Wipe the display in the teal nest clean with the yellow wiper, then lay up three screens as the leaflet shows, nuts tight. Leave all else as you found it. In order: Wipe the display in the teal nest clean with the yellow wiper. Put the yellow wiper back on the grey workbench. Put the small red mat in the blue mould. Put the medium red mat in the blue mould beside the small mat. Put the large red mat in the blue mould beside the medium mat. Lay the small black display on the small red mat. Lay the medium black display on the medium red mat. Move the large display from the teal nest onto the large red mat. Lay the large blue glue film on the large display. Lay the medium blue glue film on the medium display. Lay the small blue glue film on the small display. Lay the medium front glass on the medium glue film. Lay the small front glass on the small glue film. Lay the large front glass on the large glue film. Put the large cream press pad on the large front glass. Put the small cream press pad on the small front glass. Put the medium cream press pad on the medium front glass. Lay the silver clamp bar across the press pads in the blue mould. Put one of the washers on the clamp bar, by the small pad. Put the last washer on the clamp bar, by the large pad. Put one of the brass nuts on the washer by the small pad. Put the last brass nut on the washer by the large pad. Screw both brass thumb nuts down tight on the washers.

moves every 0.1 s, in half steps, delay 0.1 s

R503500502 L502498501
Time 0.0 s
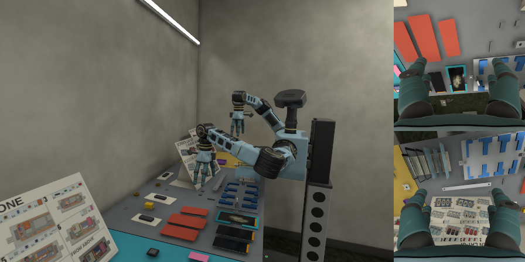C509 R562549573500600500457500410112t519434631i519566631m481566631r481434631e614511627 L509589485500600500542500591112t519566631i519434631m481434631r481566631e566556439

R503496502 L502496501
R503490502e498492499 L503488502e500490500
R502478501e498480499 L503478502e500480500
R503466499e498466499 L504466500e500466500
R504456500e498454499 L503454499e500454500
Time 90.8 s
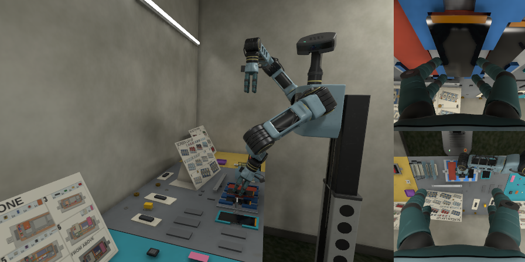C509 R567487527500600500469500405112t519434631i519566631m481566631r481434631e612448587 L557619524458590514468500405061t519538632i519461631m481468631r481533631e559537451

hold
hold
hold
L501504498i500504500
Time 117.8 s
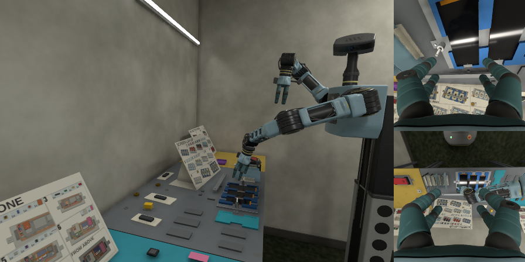C509 R610509545485599504469499405056t519466631i519538631m481538631r481462631e662453605 L562601549484593533449521416082t518549631i519451631m481451631r481549631e595521464

R489634547506500517500t500512500i500488500m500488500r500512500e498536538 L473428510568502482500
R489636547506500517500t500512500i500488500m500488500r500512500e494536534 L475434511563502484500
R490636548505500519500t500512500i500488500m500488500r500512500e490538529 L476442509555500489500
R489634547503500518500t500505500i500488500m500488500r500513500e486538524 L483456506542500492500
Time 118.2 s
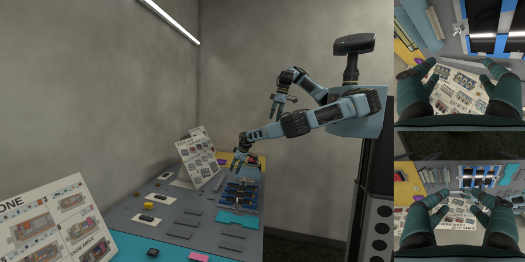C509 R608528552477597506468499405031t519479631i519526631m481526631r481474631e661459611 L559592551492580559452549428082t518549631i519451631m481451631r481549631e596524452

R489636547503500518500t500505500i500494500m500494500r500506500 L487470502529500494500
R488634548505500519500i500494500m500494500r500506500 L495484501518500497500
R488636548505500519500t500504499i500495498m500495498r500505498
R488636548505500519500t500510496i500484494m500484494r500516494e468580523
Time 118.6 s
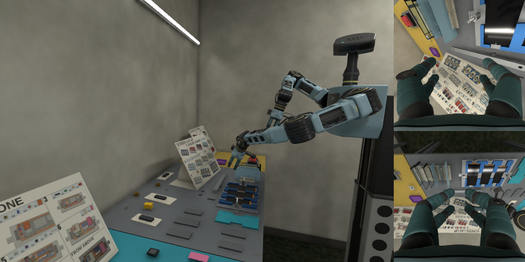C509 R605553560466594509468498405014t519486631i519515631m481515631r481485631e658466614 L557587552494569572453562437082t518549631i519451631m481451631r481549631e597527449

R489636547505500519500t500504499i500494498m500494498r500506498e471614537
R488636548505500519500t500506498i500490496m500490496r500510496e484640546
R487636550505502519500t500495502i500507503m500506503r500493503e499654548
R487638550507502520500i500507503m500507503e511654541
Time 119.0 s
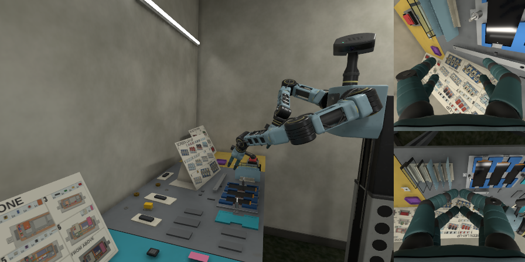C509 R602575568458590511469497405000t519491629i519507628m481508628r481493628e654486621 L556587552494569572453562437082t518549631i519451631m481451631r481549631e597527449

R487636550507502520500t500495502e520646528
R490626545507502520500e523628516
R490608541506500517500
R493582531504500514500
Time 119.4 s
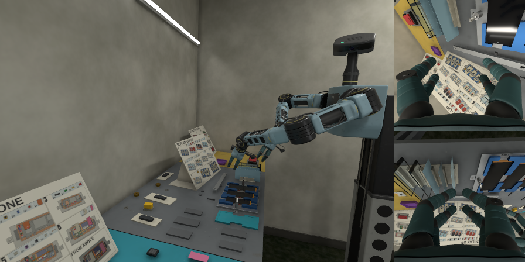C509 R599595575449585514469497405011t519486631i519513631m481514631r481486631e657507624 L557587552494569572453562437082t518549631i519451631m481451631r481549631e597527449

R496556523
R497532512501500505500
R499514506
hold
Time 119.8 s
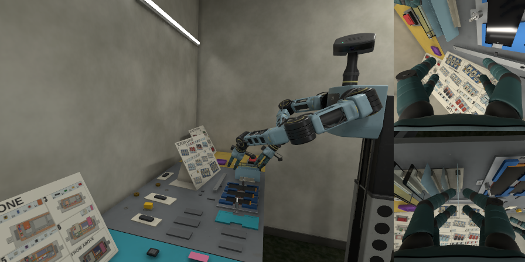C509 R599602578446583514469496405011t519486631i519514631m481514631r481486631e658512624 L557587552494569572453562437082t518549631i519451631m481451631r481549631e597527449

hold
hold
R499512502 L501500498
R498526503502502501500e501528494
R498542503e505544491 L502500497
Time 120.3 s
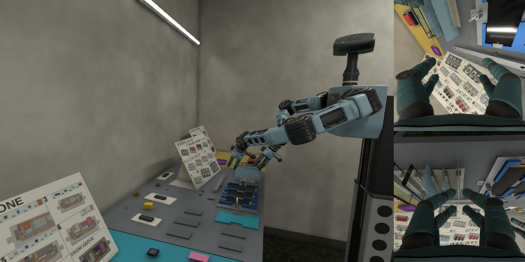C509 R598604578446583514469496405011t519486631i519514631m481514631r481486631e658513624 L556587552494569572453562437082t518549631i519451631m481451631r481549631e597527449

R499550502e503542490
R500548500
R503540499t500505500i500496500m500495500r500505500
R503526499
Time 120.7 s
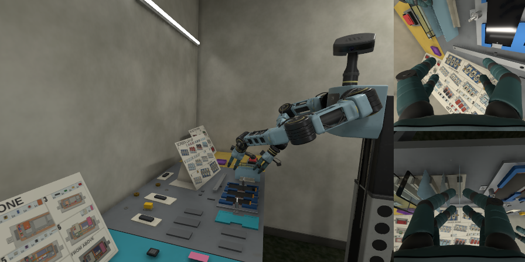C509 R598611579446583516468497405011t519487631i519513631m481514631r481486631e658520622 L556587552494569572453562437082t518549631i519451631m481451631r481549631e597527449

Rt500505500i500496500m500495500r500505500
Rt500505500i500496500m500495500r500505500
Rt500505500i500496500m500495500r500505500
Ri500496500m500496500r500504500
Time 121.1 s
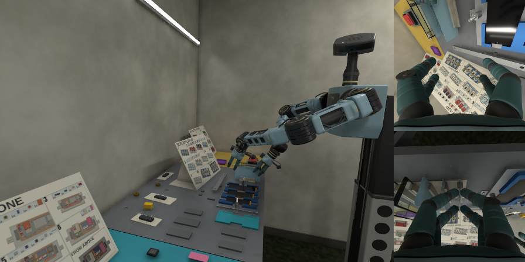C509 R598614579446583515468497405000t519493631i519509631m481508631r481492631e658521622 L556587552494569572453562437082t518549631i519451631m481451631r481549631e597527449

R501496498t500502499i500498499m500498499r500502499
R501484498t500505498i500494497m500493497r500506497
R501468498t500508496i500489494m500488494r500511494
R503440499t500509496i500488494m500487493r500512494
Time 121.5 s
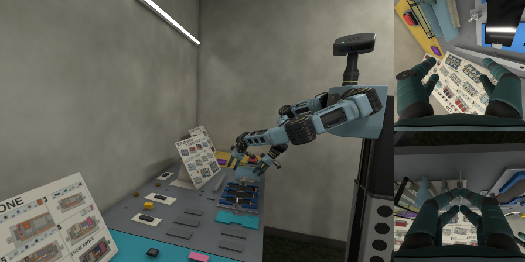C509 R598613579446583515468497405000t519495631i519508631m481507631r481494631e658520622 L556587552494569572453562437082t518549631i519451631m481451631r481549631e597527449

R501418498
R498398496496500502500t500508496
R492394493491500504500m500488494e520442526
R478414482477500507500
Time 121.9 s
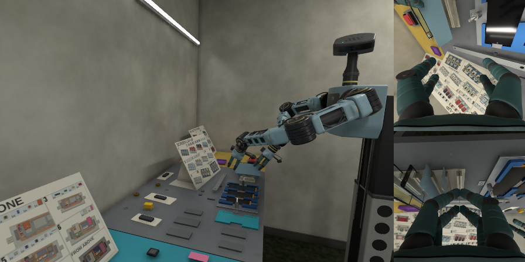C509 R597598578445582514468495405000t519495631i519507630m481506631r481494631e661512626 L556587552494569572453562437082t518549631i519451631m481451631r481549631e597527449

R462442470462500513500
R445472456445500519500
R435492448436500522500
R430506445427498525500
